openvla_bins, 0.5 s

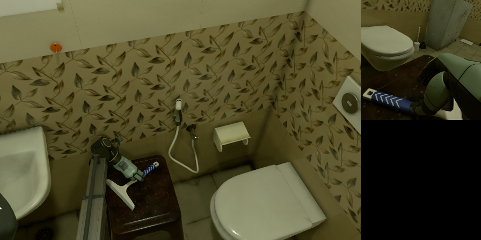R -201 254 1504, 31 44 84, 68 52 -52, 45, tips 15 17 124, 23 77 125, 6 77 125, -10 40 66. Camera 1886, 3 -65 -76

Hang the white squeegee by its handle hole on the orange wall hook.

126 144 158 128 123 122 120 128 128 128 128 128 128 128 128 128 128 128 128
